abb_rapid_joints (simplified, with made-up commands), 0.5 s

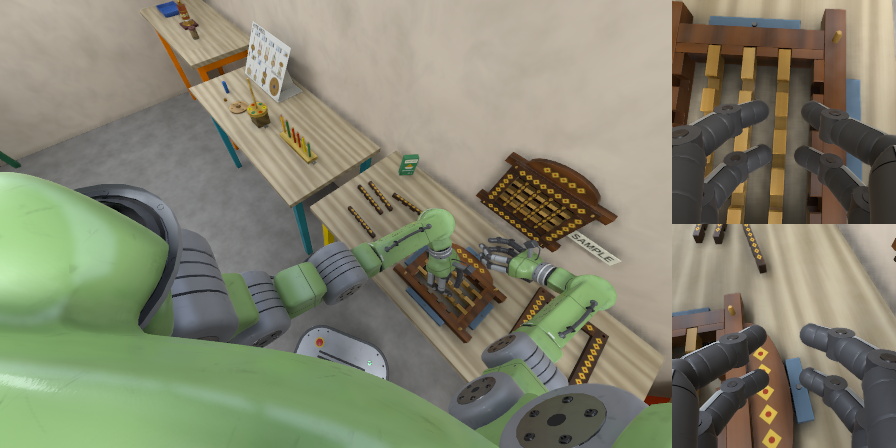R joints 39 7 33 44 87 -103 28, 569 -331 103, 53 62 -58, 76 -65 0, 23, tips 18 -19 147, 18 19 147, -18 19 147, -18 -20 146. L joints -38 13 45 24 61 -93 31, 408 -232 79, -26 -49 -84, -88 48 -1, 22, tips 18 19 147, 18 -19 146, -18 -16 146, -18 16 146. Torso joints 748. Base. Camera 96 19 835, 46 17 -87, 35 -94 0
T_ROB_R: MoveAbsJ [39.1,7.2,32.9,43.7,87.2,-103.1,27.7], v10, fine, tool0;
T_ROB_R: g_MoveTo 22.7;
T_ROB_R: Set_thumb [18.4,-19.4,146.8];
T_ROB_R: Set_index [18.4,19.3,146.7];
T_ROB_R: Set_middle [-18.4,19.2,146.8];
T_ROB_R: Set_ring [-18.4,-19.8,146.4];
T_ROB_L: MoveAbsJ [-38.1,12.7,45.0,24.4,61.2,-92.6,30.6], v10, fine, tool0;
T_ROB_L: g_MoveTo 22.0;
T_ROB_L: Set_thumb [18.4,19.3,146.9];
T_ROB_L: Set_index [18.4,-18.6,146.5];
T_ROB_L: Set_middle [-18.4,-16.4,146.1];
T_ROB_L: Set_ring [-18.4,16.1,145.8];
Set_torso [747.8];
Set_base [0.0,0.0,0.0];

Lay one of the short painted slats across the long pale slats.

T_ROB_R: MoveAbsJ [39.1,7.3,32.7,43.6,87.2,-103.0,27.5], v10, fine, tool0;
T_ROB_R: g_MoveTo 23.0;
T_ROB_R: Set_thumb [18.4,-19.3,146.8];
T_ROB_R: Set_index [18.4,19.1,146.7];
T_ROB_R: Set_middle [-18.4,19.4,146.9];
T_ROB_R: Set_ring [-18.4,-19.6,147.2];
T_ROB_L: MoveAbsJ [-20.6,-11.0,59.2,37.7,75.2,-99.6,29.4], v300, fine, tool0;
T_ROB_L: g_MoveTo 22.6;
T_ROB_L: Set_thumb [18.4,18.8,146.8];
T_ROB_L: Set_index [18.4,-18.4,146.4];
T_ROB_L: Set_middle [-18.4,-18.3,146.1];
T_ROB_L: Set_ring [-18.4,19.2,146.5];
Set_base [0.1,0.0,0.0];
